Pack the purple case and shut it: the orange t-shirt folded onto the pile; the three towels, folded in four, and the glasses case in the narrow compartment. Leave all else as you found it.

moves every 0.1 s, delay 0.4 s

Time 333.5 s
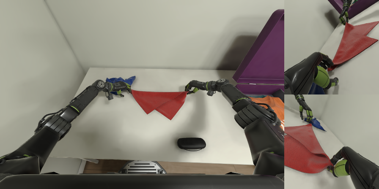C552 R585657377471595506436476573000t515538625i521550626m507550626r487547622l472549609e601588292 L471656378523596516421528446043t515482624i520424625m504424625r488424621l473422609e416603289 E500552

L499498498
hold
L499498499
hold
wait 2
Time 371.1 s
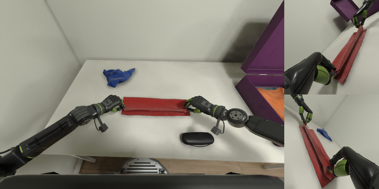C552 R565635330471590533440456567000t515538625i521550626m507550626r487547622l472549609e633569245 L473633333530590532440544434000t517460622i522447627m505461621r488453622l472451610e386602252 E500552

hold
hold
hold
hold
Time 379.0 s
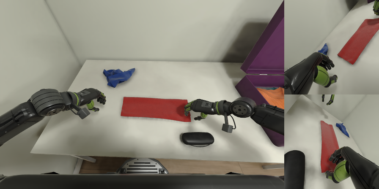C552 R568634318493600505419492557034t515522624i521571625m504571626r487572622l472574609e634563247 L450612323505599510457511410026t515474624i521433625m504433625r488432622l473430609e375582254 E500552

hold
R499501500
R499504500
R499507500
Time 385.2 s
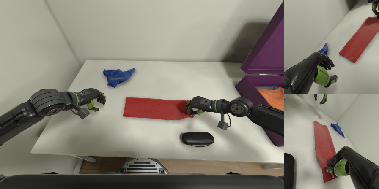C552 R567633325487599511424483562000t514534626i521549625m504550626r487547622l472549609e634566248 L450612323505599510457511410026t515474624i521433625m504433625r488432622l473430609e375582254 E500552

R495490523502502502500
R495491523502502501500
R495493524502502502500
R495493524502502502500
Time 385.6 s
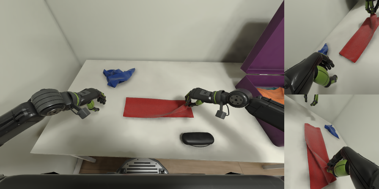C552 R565627333484598514427479565000t514535626i521549625m504550626r487547622l472549609e632570252 L450612323505599510457511410026t515474624i521433625m504433625r488432622l473430609e375582254 E500552

R495494524502502502500
R494494525502502501500e491508518
R494496523502502501500
R495497521502502501500
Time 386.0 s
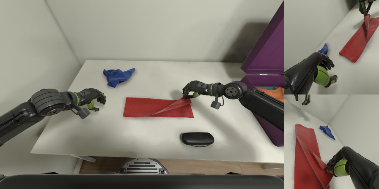C552 R563623343481597517429475566000t514535626i521549625m504550626r487547622l472549609e629576259 L450612323505599510457511410026t515474624i521433625m504433625r488432622l473430609e375582254 E500552

R496498516
R498498511501501501500
R499499505
hold
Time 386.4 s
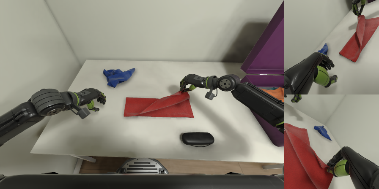C552 R560621356479596520432471567000t514535626i521549625m504550626r487547622l472549609e625580266 L450612323505599510457511410026t515474624i521433625m504433625r488432622l473430609e375582254 E500552

hold
hold
hold
hold
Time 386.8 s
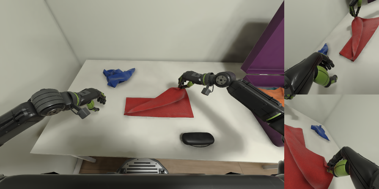C552 R559621361478595522433469568000t514535626i521550625m504550626r487547622l472549609e623582270 L450612323505599509457511410026t515474624i521433625m504433625r488432622l473430609e375582254 E500552

R501498499
hold
hold
hold
hold
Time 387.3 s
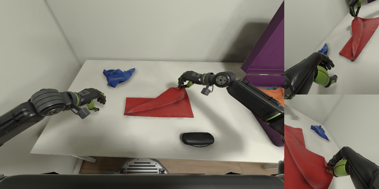C552 R559621361478595522433469568000t514535626i521550625m504550626r487547622l472549609e622582270 L450612323505599509457511410026t515474624i521433625m504433625r488432622l473430609e375582254 E500552

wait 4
R502499495
R504498491501500500500
R507497487501500501500
R508498483501500501500
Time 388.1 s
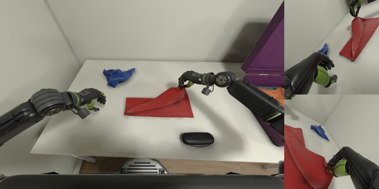C552 R559620361478595522433469568000t514535626i521550625m504550626r487547622l472549609e623582270 L450612323505599509457511410026t515474624i521433625m504433625r488432622l473430609e375582254 E500552

R509498482501500501500
R510499481501500501500
R510499481501500501500
R510501481501500501500
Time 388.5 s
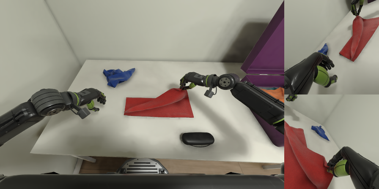C552 R562620357477595523434468568000t514535626i521550625m504550626r487547622l472549609e625580267 L450612323505599509457511410026t515474624i521433625m504433625r488432622l473430609e375582254 E500552

R510503482501500501500
R510506482501500501500
R510509483501500501500
R510511483501500501500
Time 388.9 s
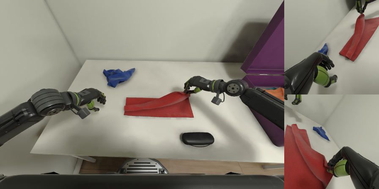C552 R565620351476594524434466567000t514535626i521550625m504550626r487547622l472549609e629576259 L450612323505599509457511410026t515474624i521433625m504433625r488432622l473430609e375582254 E500552

R509512483501500501500
R507512483
R505511482501500501500
R504511482501500502500
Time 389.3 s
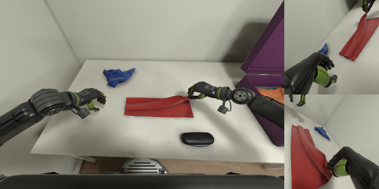C552 R570622343475593526435464567000t514535626i521550625m504550626r487547622l472549609e632571251 L450612323505599510457511410026t515474624i521433625m504433625r488432622l473430609e375582254 E500552

R503512481
R502512480501500501500
R502512481501500501500
R502513485501500501500
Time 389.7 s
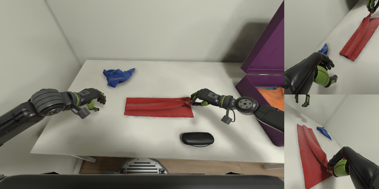C552 R573628335474593528436462567000t514535626i521550625m504550626r487547622l472549609e634566246 L450612323505599510457511410026t515474624i521433625m504433625r488432622l473430609e375582254 E500552

R501514490501500501500e497516488
R500514495e496521489
R500512498e496517494
R500509499e497511498
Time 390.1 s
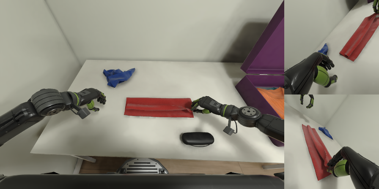C552 R574634327473592529437461567000t514535626i521550625m504550626r487547622l472549609e635564241 L450612323505599510457511410026t515474624i521433625m504433625r488432622l473430609e375582254 E500552

R499505499e499505499
Re500501500
R500499500
hold
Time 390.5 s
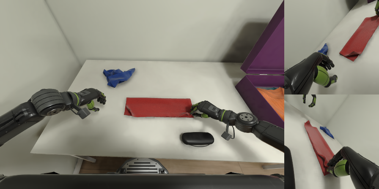C552 R575640326472591529437459566000t514535626i521550625m504550626r487547622l472549609e633571237 L450612323505599510457511410026t515474624i521433625m504433625r488432622l473430609e375582254 E500552

hold
Rt506544477i497477488
Rt505533485i498486493m500494495r500505501l499505501
Rt502510495i500503499m500508499r500510500l499511501
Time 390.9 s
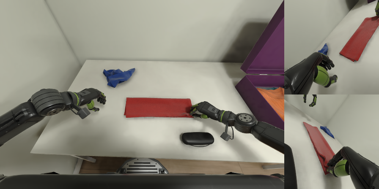C552 R575641325472591529437460566000t514535626i521550625m504550626r487547622l472549609e633572237 L450612323505599510457511410026t515474624i521433625m504433625r488432622l473430609e375582254 E500552

Rt500493499i499515501m500514500r500522502l499517501
Rt500490499i497518500m500513499r500516501l500512500
Rt501486500i497516499m500511499r500510499l501509499
Rt500494500i498507499m500505499l501505499
Ri499501500m500501500
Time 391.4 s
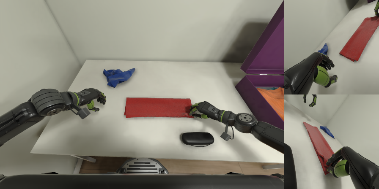C552 R575641325472591529437460566002t514537624i524552625m504556626r487554622l471557610e633572237 L450612323505599510457511410026t515474624i521433625m504433625r488432622l473430609e375582254 E500552

hold
R500498500t500505499i500501500m500501500r500497500l500498500
Rt501510499i500499500m500499500
R500498500t501511498i500498500
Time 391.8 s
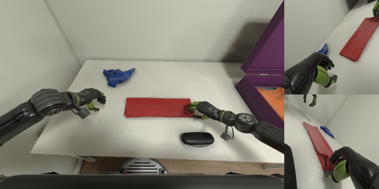C552 R575641325472591529437460566028t515525624i521569625m504568625r487568621l472569609e633572237 L450612323505599510457511410026t515474624i521433625m504433625r488432622l473430609e375582254 E500552

R500498499t501509498i500497499
Rt499492501i500500501r500503500l500502500
Rt499490502i500501501
R500499500
hold
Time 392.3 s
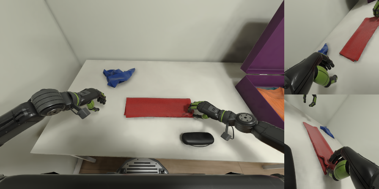C552 R575640325472591529437460566018t516534623i521567625m504567625r487565621l472567609e633572237 L450612323505599510457511410026t515474624i521433625m504433625r488432622l473430609e375582254 E500552

Rm500501500
hold
hold
hold
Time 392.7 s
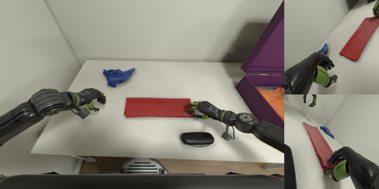C552 R575640325472591529437460566025t515527624i521567626m504567625r487568621l472569609e633571237 L450612323505599510457511410026t515474624i521433625m504433625r488432622l473430609e375582254 E500552

R499499500
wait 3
R504498497500500499500
R507497494498500498500
R510495492497500497500
R511491493496500496500e504477502
R510489495494498495500e504473508
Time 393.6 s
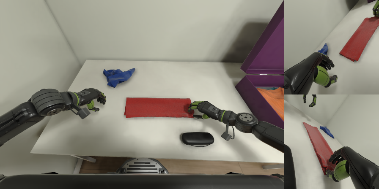C552 R575640325472591529437460566026t515527624i521567626m504568625r487568621l472569609e633571237 L450612323505599510457511410026t515474624i521433625m504433625r488432622l473430609e375582254 E500552

R508487499494496494500e504475511
R507485502494495493500e503483508
R506483502493495492500
R505480504493496492500
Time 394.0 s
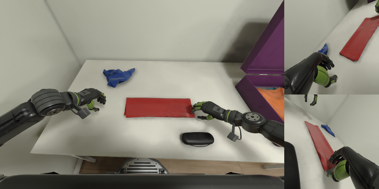C552 R579637322477594525435466568026t515527624i521567626m504568625r487568621l472569609e635564237 L450612323505599510457511410026t515474624i521433625m504433625r488432622l473430609e375582254 E500552

R503480505494496493500
R501487504496498496500
hold
R500499499
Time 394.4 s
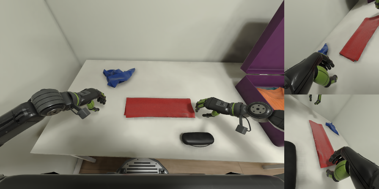C552 R583631323485598514427479565026t515527624i521567626m504568625r487568621l472569609e636557240 L450612323505599510457511410026t515474624i521433625m504433625r488432622l473430609e375582254 E500552

R500499499
hold
hold
hold
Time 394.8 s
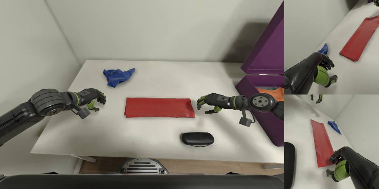C552 R583627324489599509425486564026t515527624i521567626m504568625r487568621l472569609e636554242 L450612323505599510457511410026t515474624i521433625m504433625r488432622l473430609e375582254 E500552

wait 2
Re500503499
Re499502500
Re499502499
Re498523491 Le500500499
R498499500500499500500t500492500i500508499m500508500r500508500l500509500e497531491
